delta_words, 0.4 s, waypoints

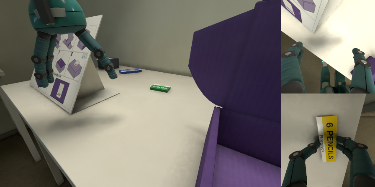R 702 180 245, 1 100 0, 83 -1 -55, 40, tips 0 -28 145, 12 28 147, -12 28 147. L -139 73 262, 7 99 10, 99 -8 7, 126, tips 0 75 146, 12 -74 147, -12 -74 147. Base. Head 0 24. Camera 197, 0 41 91, 100 0 0

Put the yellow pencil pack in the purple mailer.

R up 63 tipaway 0 close 15t500512497i500490498m500490498 L right 0t500500500 B500500500
